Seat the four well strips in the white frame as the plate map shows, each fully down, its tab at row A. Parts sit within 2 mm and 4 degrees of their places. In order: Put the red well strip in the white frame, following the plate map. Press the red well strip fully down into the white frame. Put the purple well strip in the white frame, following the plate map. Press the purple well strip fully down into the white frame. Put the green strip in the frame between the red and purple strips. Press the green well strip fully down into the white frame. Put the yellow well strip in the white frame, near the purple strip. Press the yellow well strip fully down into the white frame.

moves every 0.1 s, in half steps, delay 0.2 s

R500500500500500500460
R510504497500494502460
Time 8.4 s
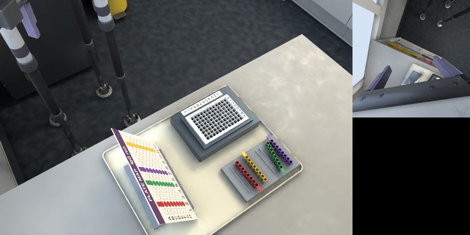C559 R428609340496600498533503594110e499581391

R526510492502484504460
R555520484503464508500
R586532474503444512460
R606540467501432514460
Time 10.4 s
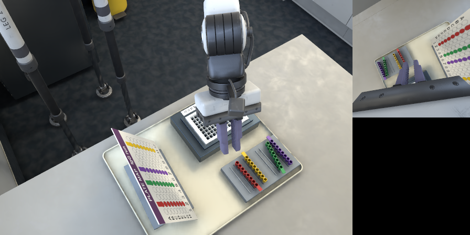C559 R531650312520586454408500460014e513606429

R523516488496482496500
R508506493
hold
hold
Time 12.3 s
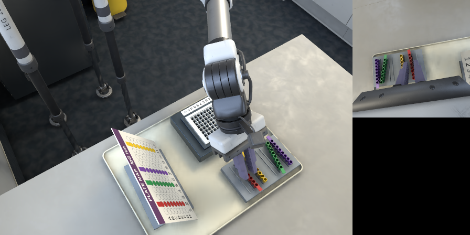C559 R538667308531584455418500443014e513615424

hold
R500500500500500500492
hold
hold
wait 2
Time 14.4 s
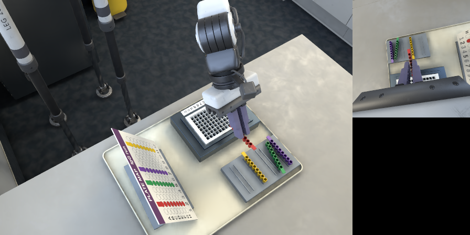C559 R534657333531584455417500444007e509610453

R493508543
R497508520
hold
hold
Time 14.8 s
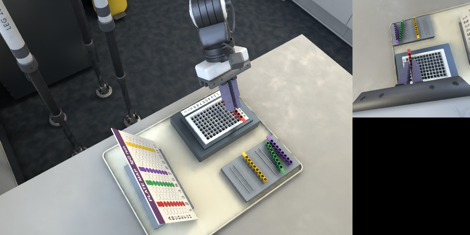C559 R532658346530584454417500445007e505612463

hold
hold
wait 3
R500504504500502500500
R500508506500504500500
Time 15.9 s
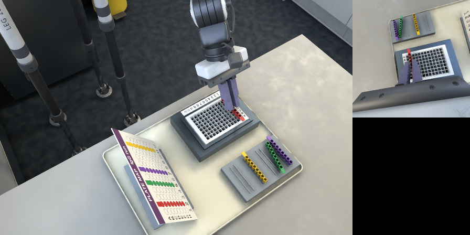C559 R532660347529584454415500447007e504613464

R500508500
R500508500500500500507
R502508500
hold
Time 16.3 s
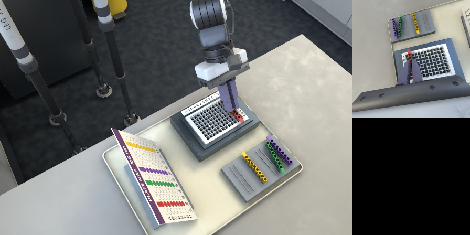C559 R532661347529583453415500447007e504614464

hold
hold
hold
R500490500
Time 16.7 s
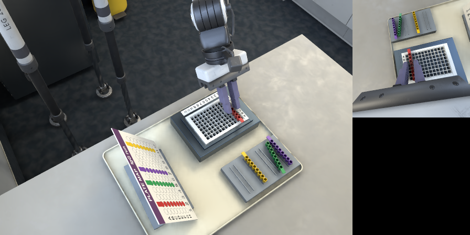C559 R532662347529584454415500447014e504614464

R500480500
R500484498
R502494496
hold
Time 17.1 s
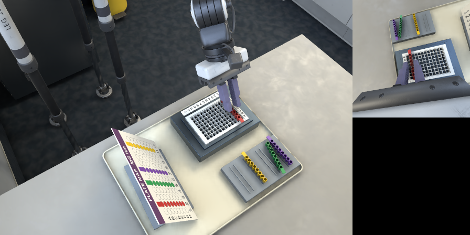C559 R532659347529584454415500447014e504612464

hold
R500500500500500500485
hold
hold
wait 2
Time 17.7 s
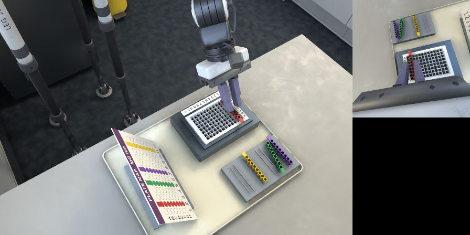C559 R532659346529584454415500447006e504612463

hold
R500502500
R500508498
R500514498
R500518498
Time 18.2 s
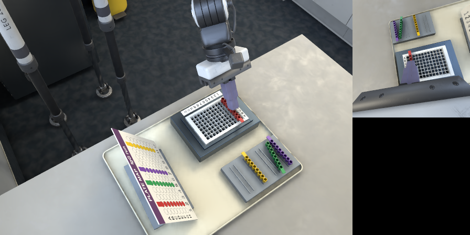C559 R532660346529584454415500447000e504613463

R502526498
R502530498
R504526496
R504528496
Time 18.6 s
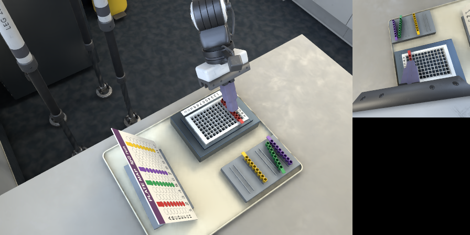C559 R532662346530583453415500447000e504614463

hold
hold
R502510498
R502494498502496502500
R511488489502480502500
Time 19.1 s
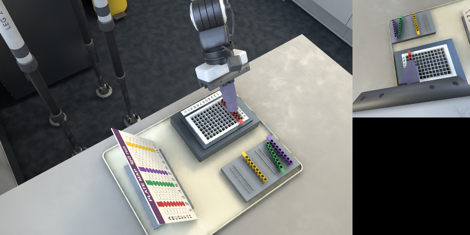C559 R532662346530583453415500447000e504614463

R525486478500458502500
R540492465500430500500
R553500454502410500540
R559500448502400500540
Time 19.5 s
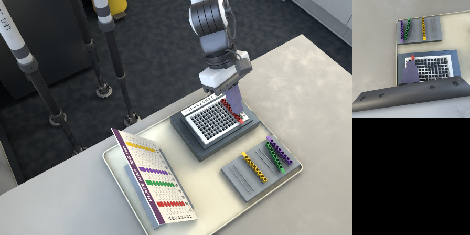C559 R538660342541584465435499424000e508610453

R559500448500396500540
R559500450500396500540
R557504452502400500540
R545508459502416500540
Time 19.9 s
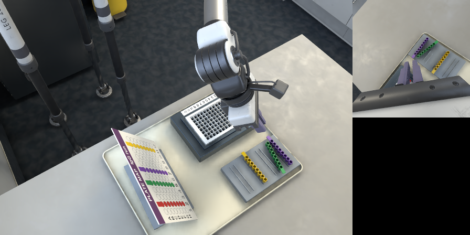C559 R551660331554584502505499400023e513608420

R534508468502436498540
R521506483500462498540
R510504493500482500528
R506504500
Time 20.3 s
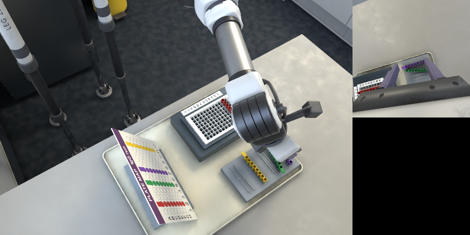C559 R559661324547584528552500414081e508610395

hold
hold
hold
hold
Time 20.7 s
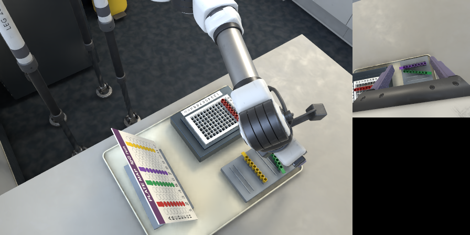C559 R560662324546584529554500416094e507611393

R502510502
R504518502
R504524502
R502522500
R500518500
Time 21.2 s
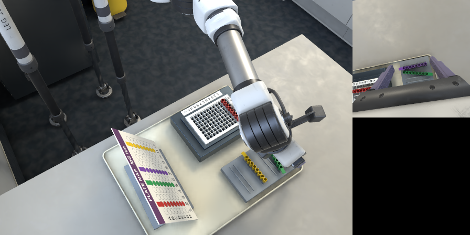C559 R560665324546584529554500416094e507612394

R500512500
hold
hold
R500500500500500500483
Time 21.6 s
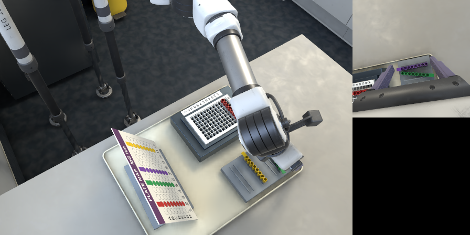C559 R560668324546584529554500416094e507613394

hold
hold
hold
hold
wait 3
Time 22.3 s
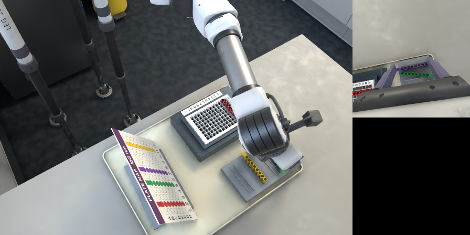C559 R560668324546584529554500416082e507613394

R500492500
R500484500
R500474500
R498466500500504500500
R490464503500520500500
R482466507500542500500
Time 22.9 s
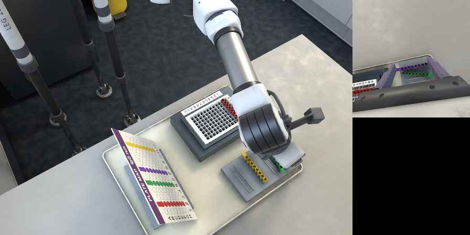C559 R560663324546584529553500415082e508611394

R473476514498568500500
R465486518498590500500e527496626
R459496519500600500500e517502639
R457500519500604500500e507508632
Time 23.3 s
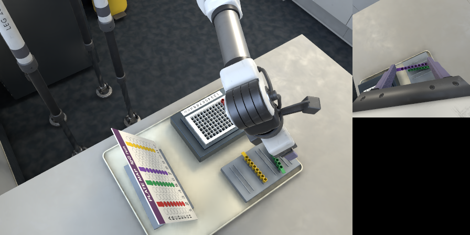C559 R555657326554584509517500401082e512607414

R455500517500604500500e497514629
R457500517498604500500
R457502517498602500500
R459500517498600502500
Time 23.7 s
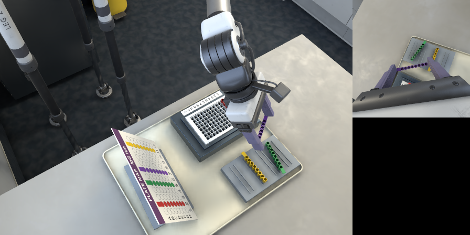C559 R545657330545584470444501417082e511610441

R459500517500600502500
R461500517498600500500
R459500517498600500500
R457500517498602500500
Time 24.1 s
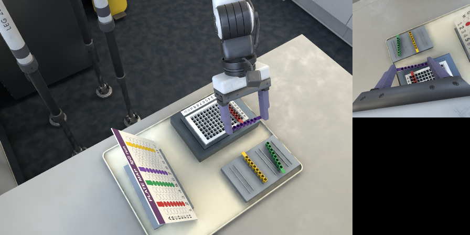C559 R536657334512584447402500478082e509617453

R455502517500604500500
R455504517500602500500
R461506513500588500500
R471508510500570500500
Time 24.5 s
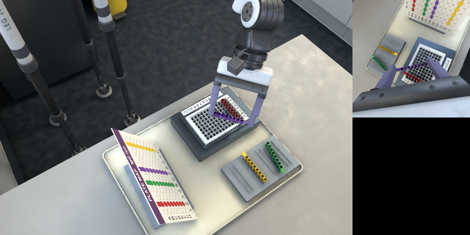C559 R527657338472584453414500551082e510624446

R482506507500544498500
R492504505500522498500
R498504502500508500500
hold
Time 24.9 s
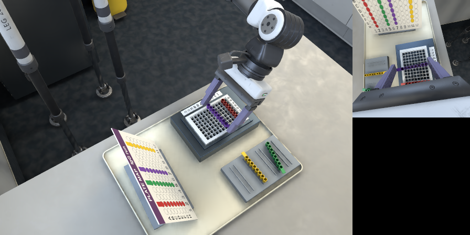C559 R521659340455584470445500583082e512624439

R500502500
hold
R500500500
hold
hold
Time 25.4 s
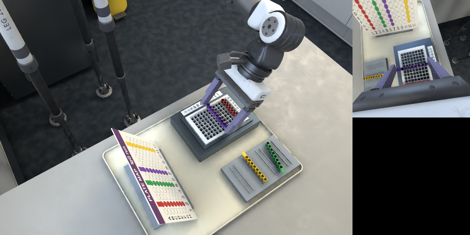C559 R521659340454584471446500584082e512624438

R500506500
R502512502
R502514502
R500512500
R500510500
R500508500500500500510
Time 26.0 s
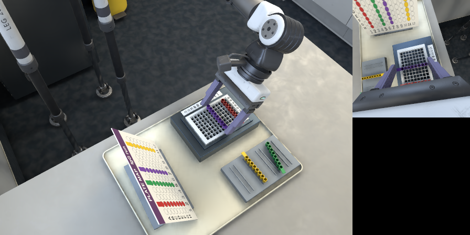C559 R521661340454584471446500584082e511626439

R500508500500500500508
hold
hold
hold
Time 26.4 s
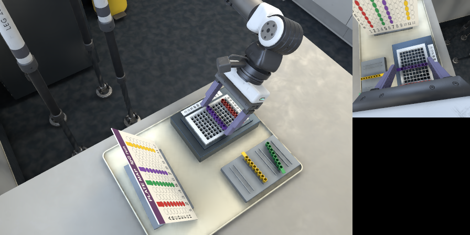C559 R521662340454584470446500584084e511626439

hold
hold
hold
R500488500
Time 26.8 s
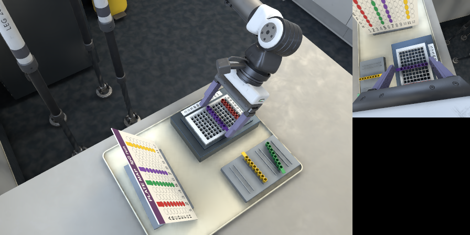C559 R521663340454584471446500584090e511626439

R498478500
R496484504
R495494508
hold
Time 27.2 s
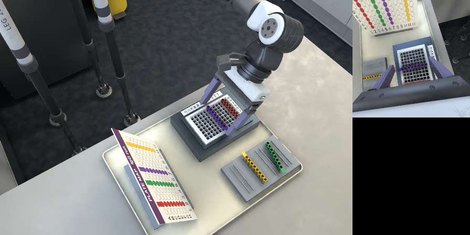C559 R521660340454584471446500584090e511625439

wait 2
R500502500500500500460
R500500500500500500460
R500500500500500500460
R500500500500500500463
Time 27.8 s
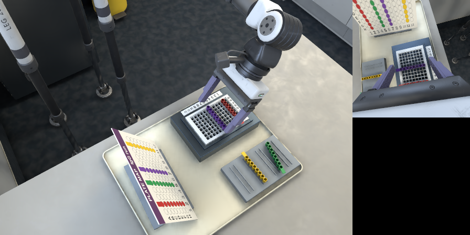C559 R520660341454584471446500584090e511625440

hold
hold
hold
hold
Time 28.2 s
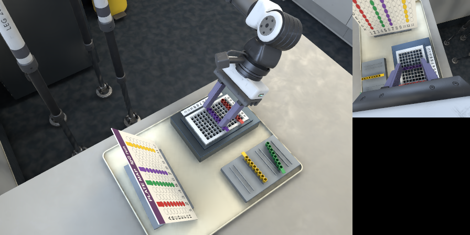C559 R520660341454584471446500584049e511625440

R500504500
R500510500
R500516500
R498522500
R498528498
